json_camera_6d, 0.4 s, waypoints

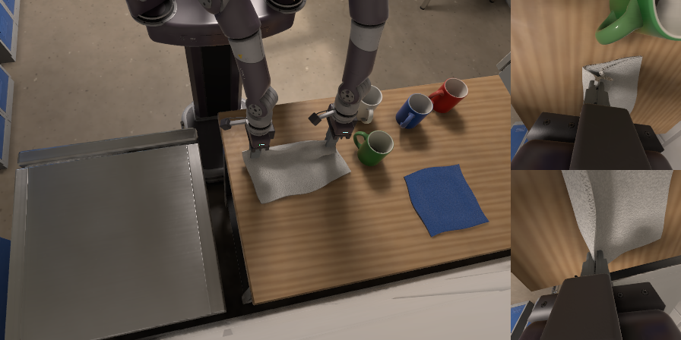R -3 -52 1018, -8 52 85, 22 84 -49, 6. L 229 -87 1043, -9 53 85, 14 85 -51, 3. Camera 987, 7 -39 -92
{"right": {"position": [-0.003, -0.052, 1.018], "rotation": [0.972, -0.146, 0.184, 0.220, 0.842, -0.492], "gripper": 0.006}, "left": {"position": [0.229, -0.087, 1.043], "rotation": [0.986, -0.074, 0.150, 0.141, 0.847, -0.512], "gripper": 0.003}}

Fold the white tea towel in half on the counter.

{"right": {"position": [0.003, -0.058, 0.981], "rotation": [0.972, -0.150, 0.182, 0.216, 0.878, -0.428], "gripper": 0.003}, "left": {"position": [0.236, -0.096, 1.001], "rotation": [0.986, -0.077, 0.148, 0.136, 0.886, -0.443], "gripper": 0.006}}
